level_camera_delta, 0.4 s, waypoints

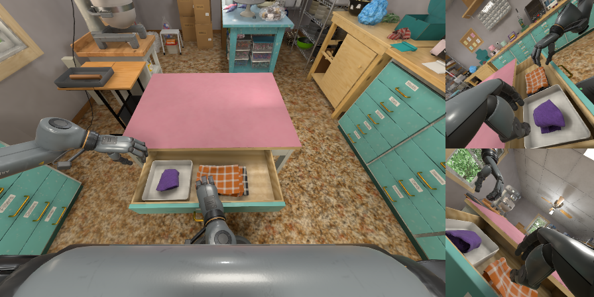R -72 556 203, -13 83 55, -23 -56 79, 28, tips 17 24 123, 26 69 125, 6 70 125, -15 70 121. L -332 490 295, 14 99 3, -95 14 -28, 36, tips 17 -21 124, 26 -73 124, 6 -73 124, -15 -73 121. Base. Head 0 54. Camera 697, 0 81 58, 100 0 0

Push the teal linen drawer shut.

R498511450510514502501t500499500i500500500m500499500r500499500 L500500500500500500501t500500500i500500500m500500500r500500500 B500500500 E500499
